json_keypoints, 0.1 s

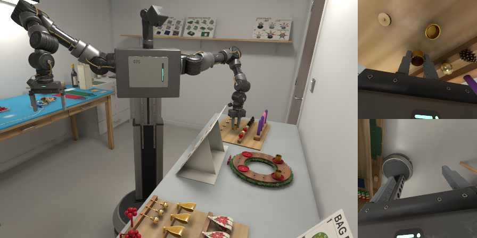R 344 -451 315, 0 0 -100, 0 -100 0, 110. L 12 603 57, 0 0 -100, -4 100 0, 28. Base. Camera 1397 -43 645, -92 16 -35, 16 99 3
{"right": {"points": [344.0, -450.8, 434.9, 344.1, -385.9, 314.8, 344.0, -515.9, 314.9]}, "left": {"points": [11.8, 603.0, 177.0, 11.3, 627.1, 57.0, 13.1, 579.3, 56.9]}, "base": [0.0, 0.0, 0.000]}

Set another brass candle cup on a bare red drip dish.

{"right": {"points": [344.3, -452.0, 434.2, 344.4, -386.9, 314.3, 344.3, -516.9, 314.2]}, "left": {"points": [47.2, 595.8, 215.9, 46.8, 606.0, 95.9, 48.3, 586.1, 95.9]}, "base": [0.3, 0.1, 0.000]}
